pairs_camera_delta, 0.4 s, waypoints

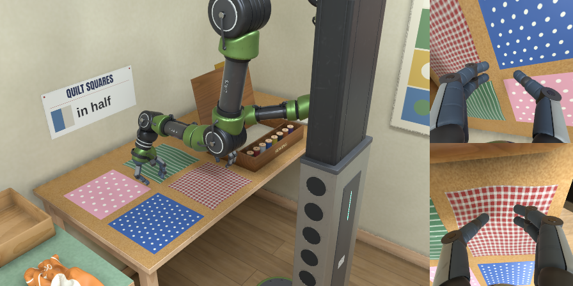R 36 76 1746, 4 88 47, 76 28 -58, 42, tips 0 -30 146, 12 29 147, -12 29 147. L -232 131 1580, 22 79 57, -85 45 -28, 42, tips 0 30 146, 12 -29 147, -12 -29 147. Base. Camera 965, -4 -88 -48

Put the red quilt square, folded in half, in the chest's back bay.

R: position x=+0 y=+0 z=+1 rotation rx=+0.1 ry=+0.0 rz=+0.0 grip=-1 thumb thumb_x=+0 thumb_y=+0 thumb_z=+0 index index_x=+0 index_y=+0 index_z=+0 middle middle_x=+0 middle_y=+0 middle_z=+0 | L: position x=+70 y=-2 z=+31 rotation rx=+1.7 ry=+22.7 rz=+16.7 grip=+1 thumb thumb_x=+0 thumb_y=+0 thumb_z=+0 index index_x=+0 index_y=+0 index_z=+0 middle middle_x=+0 middle_y=+0 middle_z=+0 | base forward=+0 left=+0 turn_left=+0.0
